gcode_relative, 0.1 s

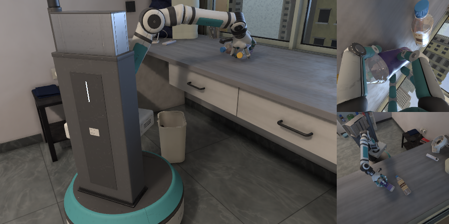R 602 -463 815, 75 -7 -65, 47 -64 61, 59, tips 0 -54 146, 29 -11 147, 17 23 145, -18 24 147, -50 -15 146. Camera -900 -656 1111, 83 37 -41, 39 -92 -3

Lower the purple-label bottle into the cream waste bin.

G91 G1 X-1.7 Y0.1 Z16.2 A0.0 B0.0 C0.0 S41.1
M100 (index) -0.1 1.2 -0.1
M100 (middle) 1.5 1.5 1.7
